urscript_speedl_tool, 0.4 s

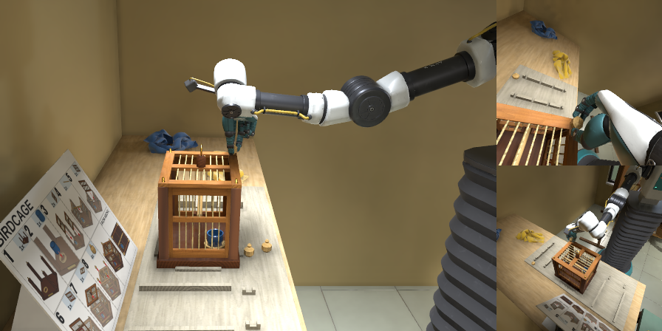R -21 380 1161, -1 100 -1, 26 1 97, 16, tips 13 31 124, 24 63 125, 6 62 124, -10 43 56, -22 42 51. Base. Camera 621, 2 34 94, 100 -5 0

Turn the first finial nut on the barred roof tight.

speedl(in_tool([0.000, 0.001, 0.000, -0.02, 0.00, -0.54]), a=5)
rq_move(203)
set_thumb([-0.014, -0.057, 0.018])
set_index([0.005, 0.030, 0.008])
set_middle([0.000, 0.021, 0.007])
set_ring([0.000, 0.000, 0.000])
set_little([0.000, 0.000, 0.000])
set_base([0.000, 0.000, 0.000])
